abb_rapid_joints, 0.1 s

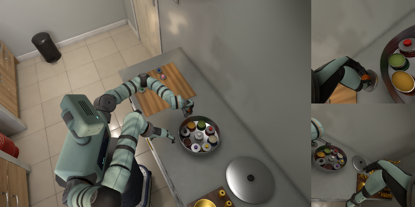R joints 144 46 -88 109 -110 97 -117, 404 21 367, 0 -1 -100, 100 0 0, 81, tips 13 -10 103, 18 89 104, 3 90 105. L joints 54 65 -38 109 86 -127 134, 535 341 113, 0 0 -100, -68 -74 0, 13, tips 13 -27 104, 17 -52 105, 3 -53 105. Torso joints 228. Base. Camera 489 -365 1232, -12 55 -82, 99 8 -9
T_ROB_R: MoveAbsJ [143.7,45.7,-88.3,108.5,-110.0,97.4,-117.3], vmax, fine, tool0;
T_ROB_R: g_MoveTo 80.6;
T_ROB_R: Set_thumb [12.6,-10.3,103.3];
T_ROB_R: Set_index [17.8,89.0,104.3];
T_ROB_R: Set_middle [3.4,89.6,105.3];
T_ROB_L: MoveAbsJ [53.7,64.8,-38.3,108.6,85.9,-126.8,134.2], vmax, fine, tool0;
T_ROB_L: g_MoveTo 13.4;
T_ROB_L: Set_thumb [13.2,-26.6,104.1];
T_ROB_L: Set_index [17.4,-52.3,104.7];
T_ROB_L: Set_middle [3.4,-53.0,105.4];
Set_torso [227.8];
Set_base [0.0,0.0,0.0];

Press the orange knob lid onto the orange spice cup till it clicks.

T_ROB_L: MoveAbsJ [61.2,57.8,-44.7,104.7,91.1,-135.9,146.7], vmax, fine, tool0;
T_ROB_L: g_MoveTo 0.0;
T_ROB_L: Set_thumb [13.5,-38.6,100.1];
T_ROB_L: Set_index [17.0,-44.9,102.1];
T_ROB_L: Set_middle [3.2,-48.2,103.9];
Set_base [0.0,0.2,0.0];
